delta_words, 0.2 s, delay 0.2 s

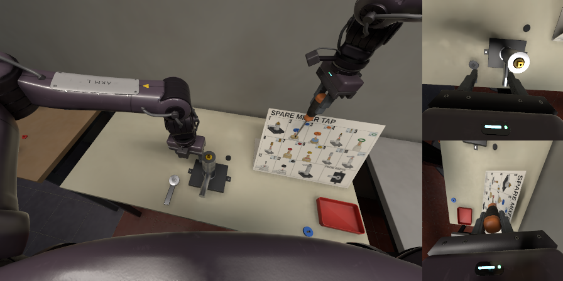R 321 352 373, 0 100 0, -3 0 100, 29. L -75 531 297, 2 100 6, 97 0 -23, 68. Base. Head 0 55. Camera 735, 0 82 57, 100 0 0

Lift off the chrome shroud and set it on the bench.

R right 2 tipaway 0 close 29 L right 64 down 1 away 13 tipnear 3 ccw 1 tipleft 1 B500500500
